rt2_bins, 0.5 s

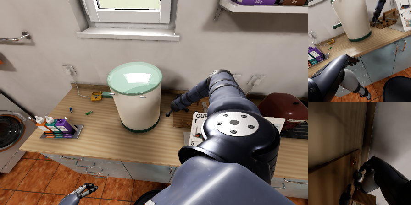R 401 -667 29, -31 -72 -61, 92 -40 0, 15, tips 15 26 124, 15 68 125, 6 44 69, -10 40 61, -21 40 55. L 302 120 86, -18 -29 -94, -66 74 -10, 96, tips 15 12 123, 21 -106 124, 4 -106 125, -13 -107 122, -28 -104 102. Base. Head -44 47. Camera 108 -55 717, 49 -47 -73, -69 -72 0

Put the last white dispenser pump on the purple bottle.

0 128 129 141 128 128 128 254 128 128 128 128 128 128 128 128 124 128 129 125 128 129 125 128 128 128 128 128 128 0 128 128 128 128 128 128 128 128 128 128 128 128 128 128 128 128 128 128 128 128
